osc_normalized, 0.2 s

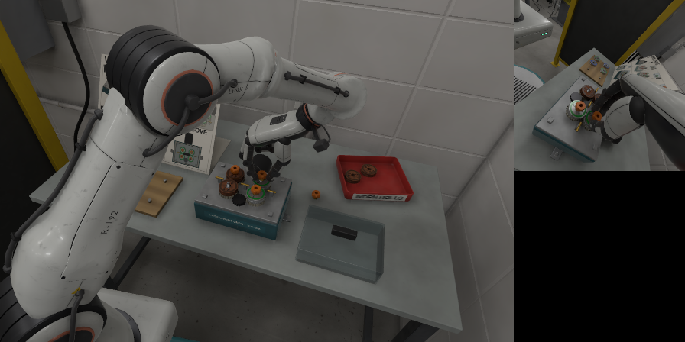R 532 -226 125, 0 7 -100, 9 99 7, 17, tips 21 46 177, 34 84 178, 9 85 178, -14 60 80, -31 59 72. Base. Camera -69 -294 699, 72 10 -68, 18 -98 4

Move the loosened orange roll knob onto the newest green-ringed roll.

[0.001, 0.006, 0.000, -0.013, -0.006, -0.460, 0.96, 0.000, 0.000, 0.000, 0.000, 0.000, 0.000, 0.000, 0.000, 0.000, 0.000, 0.000, 0.000, 0.000, 0.000, 0.000, 0.000, 0.000, 0.000]
